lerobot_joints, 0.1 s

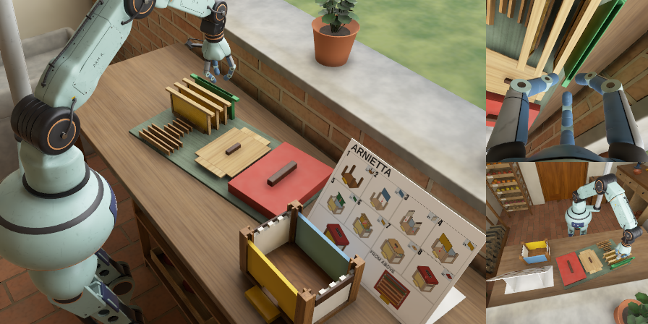R joints -32 45 75 -2 51 7, 536 341 195, 8 7 -99, 90 43 11, 31, tips 0 -24 147, 20 12 147, -20 12 147. Torso joints 315. Base. Camera 81 -1082 1131, 27 70 -66, 93 -36 0
{"j1.pos": -32.0, "j2.pos": 44.6, "j3.pos": 74.6, "j4.pos": -2.0, "j5.pos": 50.5, "j6.pos": 7.3, "grip.pos": 22, "thumb_x.pos": 0.0, "thumb_y.pos": -23.8, "thumb_z.pos": 146.8, "index_x.pos": 20.1, "index_y.pos": 11.9, "index_z.pos": 146.5, "middle_x.pos": -20.3, "middle_y.pos": 12.0, "middle_z.pos": 147.1, "t1.pos": 314.6, "forward.pos": 0.0, "left.pos": 0.0, "turn_left.pos": 0.0}

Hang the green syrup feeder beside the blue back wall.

{"j1.pos": -35.5, "j2.pos": 55.7, "j3.pos": 55.4, "j4.pos": -3.2, "j5.pos": 64.3, "j6.pos": 11.0, "grip.pos": 22, "thumb_x.pos": 0.0, "thumb_y.pos": -23.7, "thumb_z.pos": 146.8, "index_x.pos": 20.1, "index_y.pos": 11.8, "index_z.pos": 146.5, "middle_x.pos": -20.3, "middle_y.pos": 12.0, "middle_z.pos": 147.1, "t1.pos": 314.5, "forward.pos": -0.1, "left.pos": -0.3, "turn_left.pos": 0.0}
